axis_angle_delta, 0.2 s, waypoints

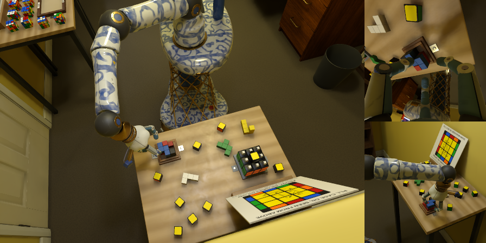R 562 -196 80, -7 33 -94, -79 -60 -16, 54, tips 0 -35 147, 30 18 147, -30 17 147. Camera 899 -56 879, -47 -2 -88, 9 99 -7

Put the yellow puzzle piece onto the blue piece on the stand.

position: 0.0 0.0 1.0; rotation: 0.53 0.81 0.24 0.1; gripper: 5.4; thumb: 0.0 0.0 0.0; index: 0.0 0.0 0.0; middle: 0.0 0.0 0.0
